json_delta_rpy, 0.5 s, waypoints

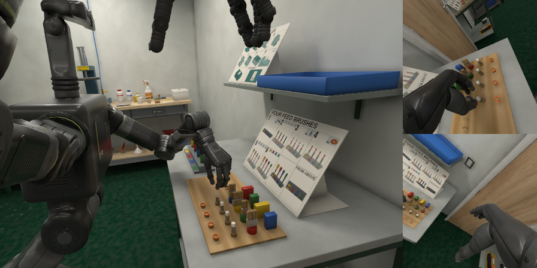R 325 -424 497, 1 0 -100, 100 -1 1, 96, tips 15 -12 123, 21 106 124, 4 106 125, -13 107 122, -28 104 102. L 424 -52 93, 0 1 -100, -42 91 1, 19, tips 15 -30 124, 24 -64 125, 6 -63 125, -10 -40 66, -22 -39 60. Base. Camera 255 -701 462, 19 94 -28, 97 -22 -7

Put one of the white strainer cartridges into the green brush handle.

{"right": {"position": {"x": 0.0, "y": 0.3, "z": 0.2}, "rotation": {"roll": -0.1, "pitch": 0.0, "yaw": 0.0}}, "left": {"position": {"x": 0.9, "y": 2.0, "z": -19.8}, "rotation": {"roll": -0.5, "pitch": -0.1, "yaw": 0.1}, "thumb": {"thumb_x": 0.1, "thumb_y": 0.3, "thumb_z": 0.1}, "middle": {"middle_x": 0.0, "middle_y": -0.1, "middle_z": 0.1}, "ring": {"ring_x": 0.0, "ring_y": 0.0, "ring_z": 0.6}, "little": {"little_x": 1.0, "little_y": 0.0, "little_z": -0.2}}}
